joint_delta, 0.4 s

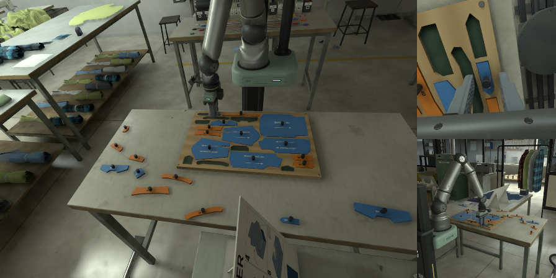R joints 10 27 -18 133 21 22 52, 372 -158 33, 0 0 -100, -99 13 0, 33. Torso joints 524. Base. Camera 1103 19 616, -68 -21 -71, -18 98 -12

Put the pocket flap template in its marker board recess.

R509478482475468546478500 B500500500
